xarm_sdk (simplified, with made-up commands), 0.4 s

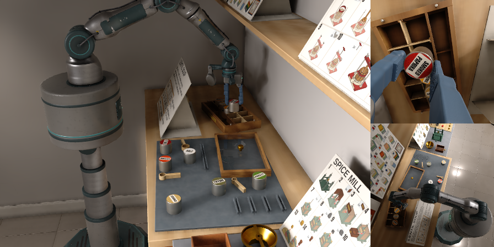R 689 43 111, -1 1 -100, -95 32 1, 50. Base. Camera 323 -1680 847, 8 90 -43, 99 -10 -4
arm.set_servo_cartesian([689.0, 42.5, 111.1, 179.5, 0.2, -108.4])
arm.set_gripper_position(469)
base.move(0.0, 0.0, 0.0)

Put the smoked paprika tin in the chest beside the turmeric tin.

arm.set_servo_cartesian([689.1, 42.7, 89.4, 179.6, 0.1, -108.4])
arm.set_gripper_position(376)
base.move(0.0, -0.1, 0.0)
